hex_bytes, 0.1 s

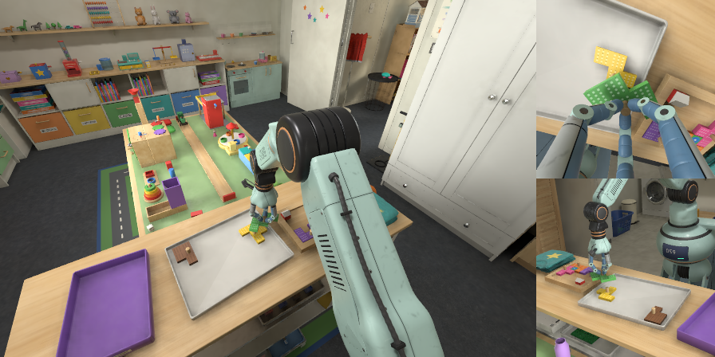R -13 646 572, 0 100 0, 93 0 36, 9, tips 0 -12 146, 11 6 147, -12 6 146. Base. Camera 750, 0 63 78, 100 0 0

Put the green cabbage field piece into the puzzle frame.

7E2973818811812666FFF800800800800800800800800800800800800
